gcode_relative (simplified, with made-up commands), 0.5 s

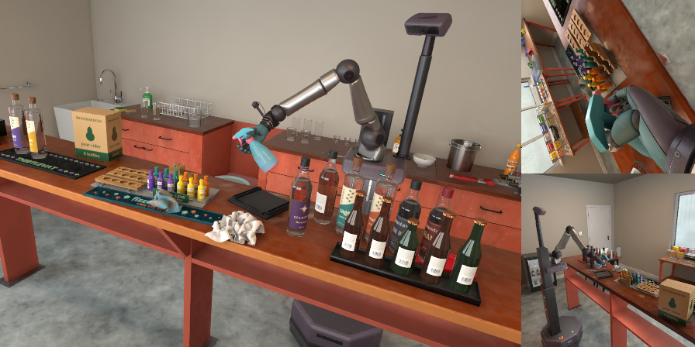R 432 -492 239, 99 1 -10, -8 -57 -82, 43, tips 15 19 124, 21 77 125, 4 77 125, -13 72 122, -27 75 109. Base. Camera 1816 96 674, -88 -32 -35, -37 93 9

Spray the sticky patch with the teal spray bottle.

G91 G1 X0.0 Y3.1 Z1.2 A-0.2 B0.0 C0.0 S36.0
M100 (thumb) -0.2 0.7 0.3
M100 (index) 0.0 0.2 0.6
M100 (middle) 0.2 0.4 0.5
M100 (base) 0.0 -33.4 0.0
